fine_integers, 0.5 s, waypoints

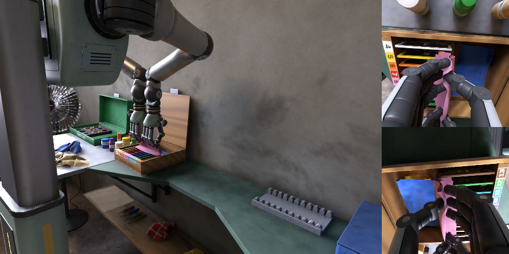R 424 93 104, 2 0 -100, -100 9 -2, 0, tips 0 -8 142, 23 7 145, 0 8 146, -23 5 145. L 434 207 102, 1 0 -100, 100 -9 1, 0, tips 0 7 144, 23 -1 145, 0 -10 148, -23 -1 145. Base. Camera -291 -731 454, 74 63 -24, 65 -76 2
42372,9314,10427,-21153,23041,-123,0,0,-842,14247,2303,682,14504,0,839,14613,-2303,485,14509,43415,20658,10241,23168,21137,123,0,0,679,14366,2303,-147,14506,0,-971,14814,-2303,-123,14514,0,0,0

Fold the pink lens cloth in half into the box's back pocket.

45098,9015,8339,-20997,22896,-461,38,0,-587,14127,2303,752,14510,0,442,14473,-2303,505,14486,46048,20438,8145,22988,20960,514,54,0,190,14162,2303,-218,14509,0,-139,14441,-2303,-110,14463,4,16,3
